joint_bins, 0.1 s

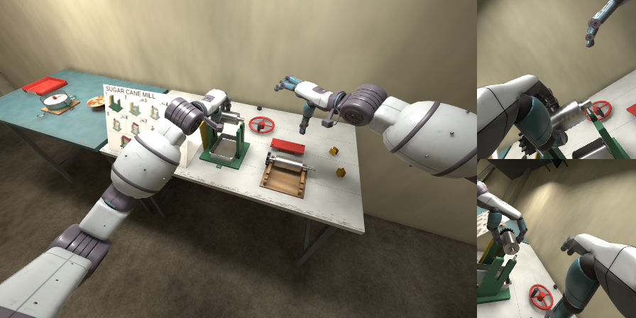R joints 74 61 -61 110 51 -27 26, 781 -189 261, 44 30 -84, 71 46 54, 119, tips 22 -35 139, 30 150 140, 6 151 141. L joints 52 26 -32 108 17 -55 24, 820 60 216, 50 -18 -85, -80 29 -53, 43, tips 22 -21 153, 30 -84 154, 6 -85 154. Torso joints 510. Base. Head 0 48. Camera 175 0 660, 67 0 -74, 0 -100 0

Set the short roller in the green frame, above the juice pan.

128 128 128 128 128 128 128 255 128 128 128 128 128 128 128 128 128 128 128 127 127 126 128 127 60 128 128 128 128 128 128 128 128 128 128 128 128 128 128 128
